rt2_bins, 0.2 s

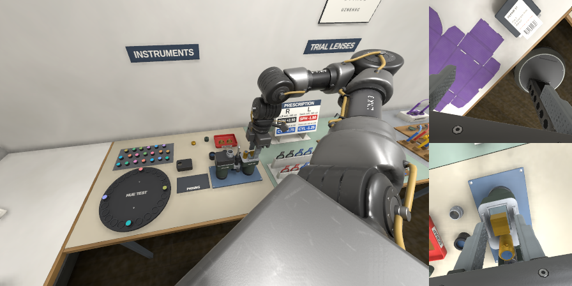R 332 -444 1012, 0 0 -100, -88 48 0, 36. L 372 529 1269, 0 0 -100, 0 -100 0, 110. Base. Head -39 44. Camera 114 -52 1464, 56 -45 -70, -63 -78 0

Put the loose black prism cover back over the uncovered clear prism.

0 128 128 132 128 128 128 171 128 128 128 128 128 128 0 128 128 128 128 128
